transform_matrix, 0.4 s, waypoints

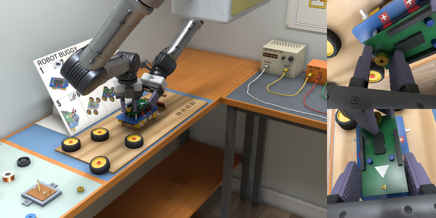R 341 -51 941, -1 82 -57, 100 1 0, 63. L 340 40 947, 0 0 -100, -68 -73 0, 28. Base. Camera -602 1199 1672, 51 -74 -44, -83 -56 -1
right matrix: -0.003 1.000 -0.005 0.341 0.572 0.006 0.820 -0.051 0.820 0.000 -0.572 0.941; gripper: 0.063
left matrix: 0.733 -0.681 -0.001 0.340 -0.681 -0.733 0.002 0.040 -0.002 0.000 -1.000 0.947; gripper: 0.028
base: 0.000 0.000 0.000

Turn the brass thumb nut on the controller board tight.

right matrix: -0.003 1.000 -0.005 0.341 0.572 0.005 0.820 -0.052 0.820 -0.001 -0.572 0.941; gripper: 0.048
left matrix: 0.992 -0.126 -0.002 0.340 -0.126 -0.992 0.000 0.040 -0.002 0.000 -1.000 0.947
